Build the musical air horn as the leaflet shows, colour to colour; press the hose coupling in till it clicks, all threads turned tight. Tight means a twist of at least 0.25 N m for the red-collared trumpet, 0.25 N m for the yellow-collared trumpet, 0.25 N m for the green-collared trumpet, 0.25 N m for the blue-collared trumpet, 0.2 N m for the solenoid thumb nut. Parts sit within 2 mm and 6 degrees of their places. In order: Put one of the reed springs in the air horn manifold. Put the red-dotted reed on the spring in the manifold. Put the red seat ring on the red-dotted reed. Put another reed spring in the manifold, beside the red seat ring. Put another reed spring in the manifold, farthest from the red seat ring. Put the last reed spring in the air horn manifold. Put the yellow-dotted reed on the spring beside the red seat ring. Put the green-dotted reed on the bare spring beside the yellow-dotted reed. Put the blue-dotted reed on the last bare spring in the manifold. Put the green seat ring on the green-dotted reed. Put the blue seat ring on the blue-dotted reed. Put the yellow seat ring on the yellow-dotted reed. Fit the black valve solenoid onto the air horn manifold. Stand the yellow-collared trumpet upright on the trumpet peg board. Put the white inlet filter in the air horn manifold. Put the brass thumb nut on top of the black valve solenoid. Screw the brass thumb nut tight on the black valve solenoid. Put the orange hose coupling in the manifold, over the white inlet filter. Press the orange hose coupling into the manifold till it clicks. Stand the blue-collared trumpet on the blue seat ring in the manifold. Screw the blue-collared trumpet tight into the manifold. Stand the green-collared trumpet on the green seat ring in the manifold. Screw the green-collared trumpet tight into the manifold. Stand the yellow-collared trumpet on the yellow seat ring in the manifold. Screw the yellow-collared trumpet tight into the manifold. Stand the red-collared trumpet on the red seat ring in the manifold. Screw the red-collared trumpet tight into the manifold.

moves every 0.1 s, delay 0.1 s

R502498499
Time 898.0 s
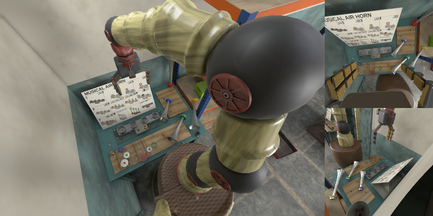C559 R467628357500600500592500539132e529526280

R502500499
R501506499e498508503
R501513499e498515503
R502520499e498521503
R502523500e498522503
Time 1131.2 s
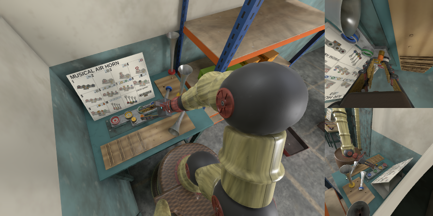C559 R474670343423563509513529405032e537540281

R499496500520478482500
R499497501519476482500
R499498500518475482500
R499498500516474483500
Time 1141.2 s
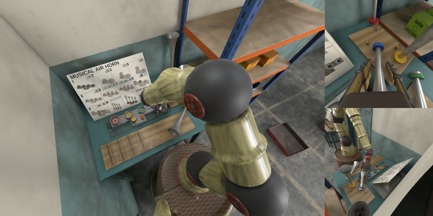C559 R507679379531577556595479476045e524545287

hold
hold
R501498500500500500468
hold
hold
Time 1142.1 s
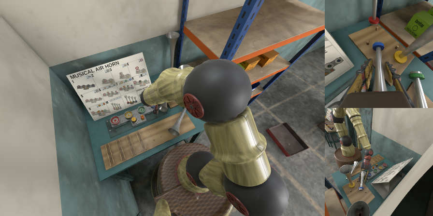C559 R507679379531577556595479476037e524545287

hold
hold
hold
R501494499
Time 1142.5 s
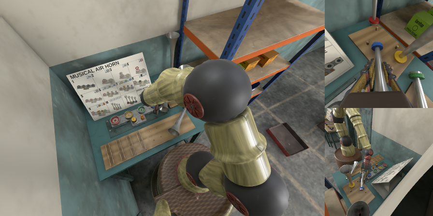C559 R507679379531577556595479476024e524545287

R501486499
R500478498498496497500
R497475497495489490500
R494477495493483484500
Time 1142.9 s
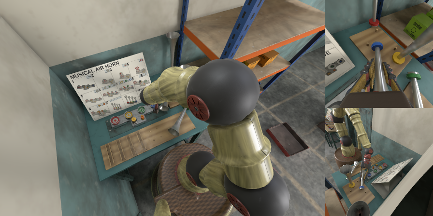C559 R507676379531577556595479477024e526543285

R492480495491480480500
R491483494489478478500
R491485494488478478500
R491487493488478478500
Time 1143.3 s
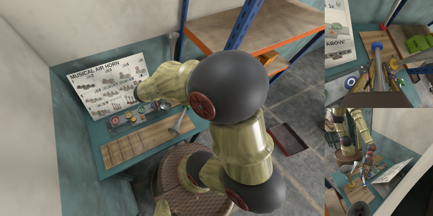C559 R504667377535575556590456504024e525538284

R491488493488478478500
R492488493487478478500
R492488494487478479500
R492489494486479479500
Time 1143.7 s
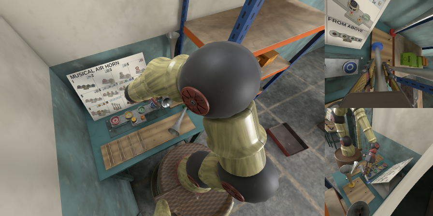C559 R500662374542573554560433543024e521536285

R492490493486479479500
R491489493486479479500
R492489493485479479500
R492489493485479479500
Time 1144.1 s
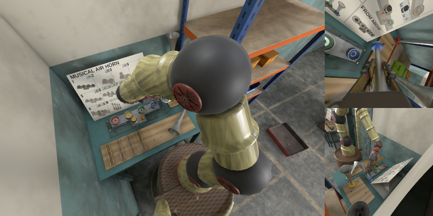C559 R496658371547570554521432570024e518534286

R492489494485480479500
R492490493484480479500
R492491494483480479500
R491491494483480479500
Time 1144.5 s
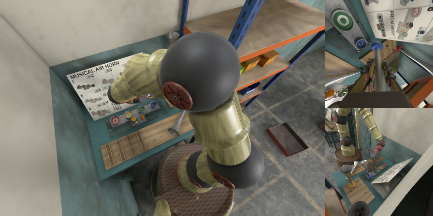C559 R492654369552567553479450584024e514534286

R492491493483481479500
R492493493483482480500
R493495494484483482500
R495500496488487486500
